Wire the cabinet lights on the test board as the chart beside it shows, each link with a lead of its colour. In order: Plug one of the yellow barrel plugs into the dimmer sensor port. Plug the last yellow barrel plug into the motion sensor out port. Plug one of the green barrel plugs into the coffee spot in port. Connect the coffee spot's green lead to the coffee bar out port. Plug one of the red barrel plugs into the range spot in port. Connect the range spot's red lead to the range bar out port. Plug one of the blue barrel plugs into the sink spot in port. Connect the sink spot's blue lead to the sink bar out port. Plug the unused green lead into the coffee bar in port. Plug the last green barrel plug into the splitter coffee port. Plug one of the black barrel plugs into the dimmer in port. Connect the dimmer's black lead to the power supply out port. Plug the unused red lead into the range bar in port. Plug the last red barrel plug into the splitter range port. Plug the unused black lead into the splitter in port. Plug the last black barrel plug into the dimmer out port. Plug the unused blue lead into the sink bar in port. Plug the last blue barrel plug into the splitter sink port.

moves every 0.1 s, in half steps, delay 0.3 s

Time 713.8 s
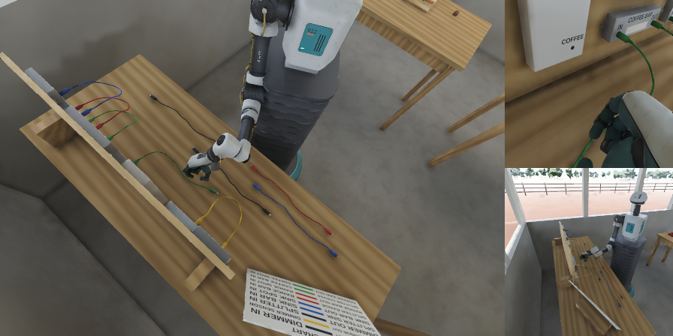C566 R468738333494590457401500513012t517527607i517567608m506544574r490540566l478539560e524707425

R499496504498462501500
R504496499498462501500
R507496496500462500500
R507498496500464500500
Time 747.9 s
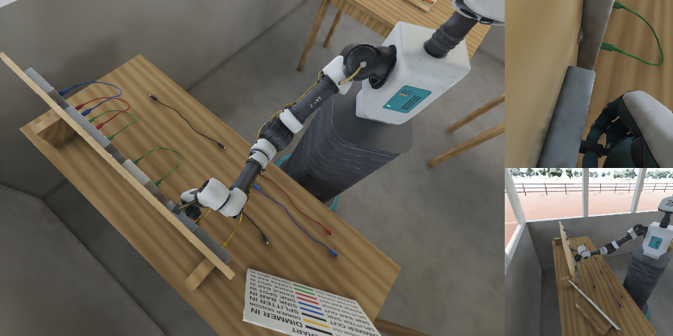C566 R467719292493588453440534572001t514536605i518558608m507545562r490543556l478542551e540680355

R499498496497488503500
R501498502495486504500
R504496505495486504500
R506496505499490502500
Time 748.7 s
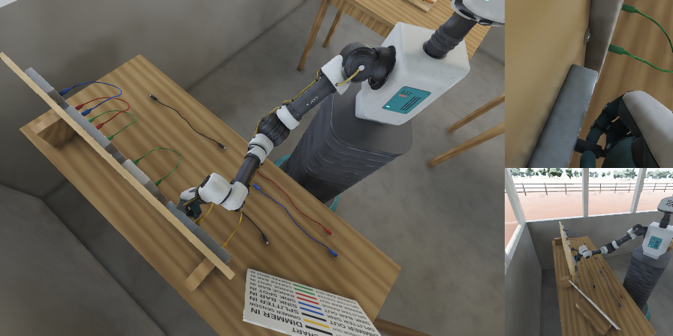C566 R467720292495586449431534564001t517535606i519557608m507545562r490543556l478542551e539683363

Rt501515491i503485491r500501499l500500499
Rt502518489i504482489
R502496501t502520487i505481487m500499501r500500501
R502496499t501517490i503484490
Rt500506497i501494497m499500500r499500500
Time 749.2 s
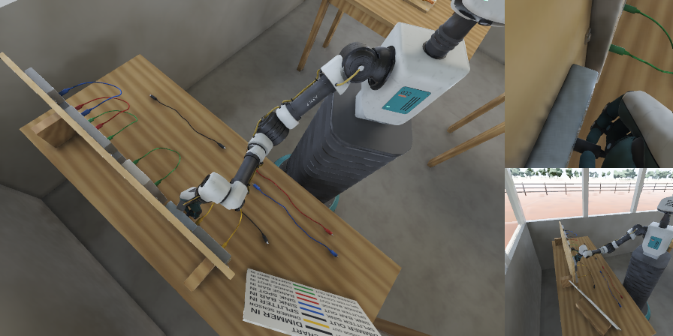C566 R467719293496586449431534563001t518535606i519557608m507546561r490544555l478542550e538683364

Rt500499500i500501500m500501499r500500499
Rt501496501i500503500
Rt501495501i500505500
Rt500491501i499509499m500499505r500498504l501499503
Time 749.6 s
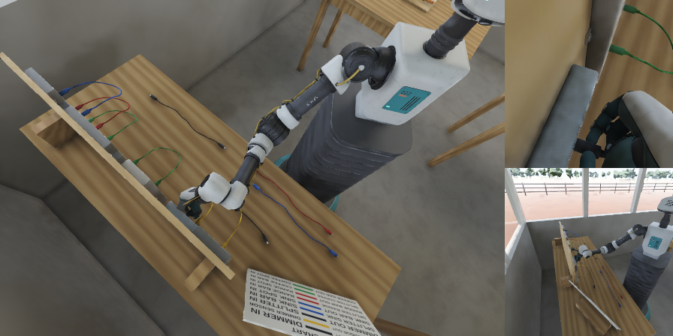C566 R467719292496586449431534564002t517534606i518558608m506546562r489544555l478542550e539683363

Rt500495500m500498508r500496505l501497504
Rt500498499i499504499m500500507r500499505l500499505
Rt500501499m500499507r500499503l500499503
R502492506i500499500m500499505
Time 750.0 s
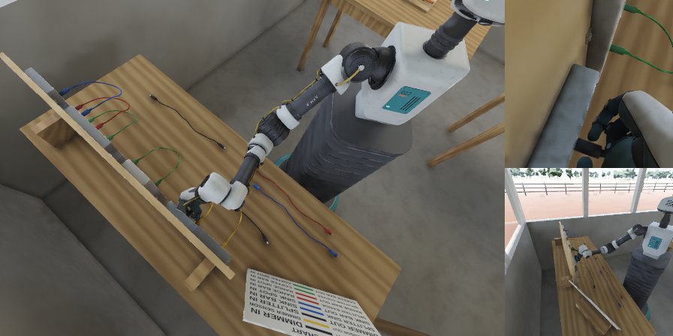C566 R467720292496586449431534563014t517526607i518566608m507545566r490541558l478540552e539683363

R503486510t500501500m500499504r500500502l500501503
R506476515501500502500r500500502l500501503
R514470521501498502500r500500502
R531474528502492506500r500500502
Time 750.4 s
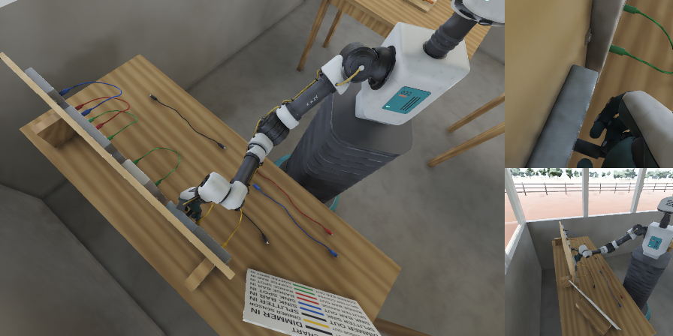C566 R467719293496586449431534564013t518527606i517567607m507543573r490541561l478540556e538683364

R549482533503486510500r500500502l501499501
R569494536504480513500r500500502
R581504534505476515500
R581508533503478516500r500500501l501499501
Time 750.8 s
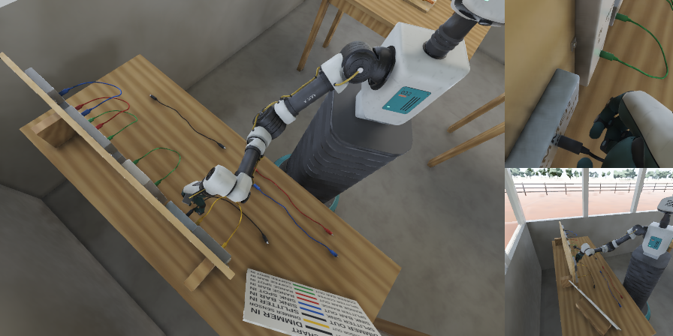C566 R473714298495586450426530560012t518528607i517567607m507544574r490541564l478540558e536685375

R572508527502480514500
R551506518502484508500
R530504510501490504500
R514500504501496502500
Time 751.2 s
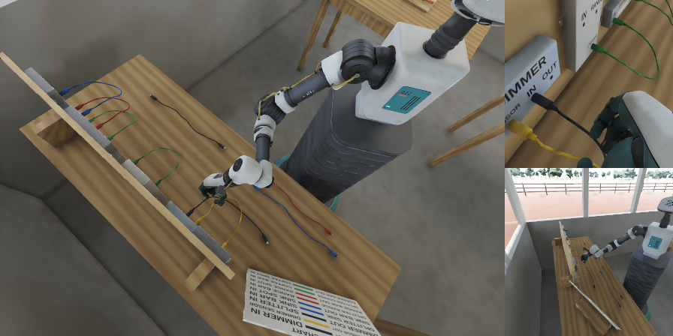C566 R490716306492587451414519548012t518528607i517567607m507544574r490540566l479539560e540691391

hold
hold
hold
hold
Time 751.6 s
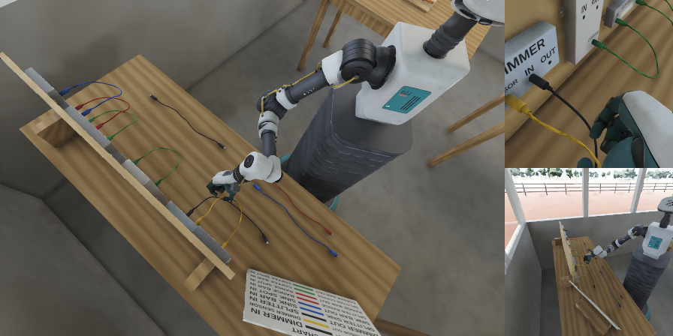C566 R494717307493587451412517544012t518528607i517567607m507544574r490540566l479539560e541692395

B500504500
B502516500
B505531500
B507543499
B507549499
